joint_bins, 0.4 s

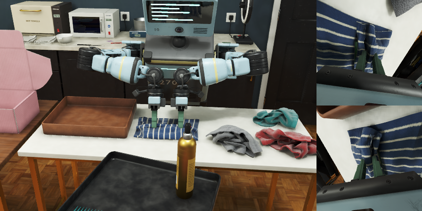R joints 141 29 -101 115 81 -79 -5, 515 -84 837, 34 2 -94, -94 -4 -34, 18. L joints 143 18 -102 109 84 -80 5, 510 28 838, 33 2 -94, 94 5 33, 18. Torso joints 262. Base. Camera 1674 38 1477, -90 -8 -43, -9 100 1

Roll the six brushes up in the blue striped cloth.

128 128 128 128 129 128 128 36 128 128 128 128 128 128 128 35 128 128 128 128
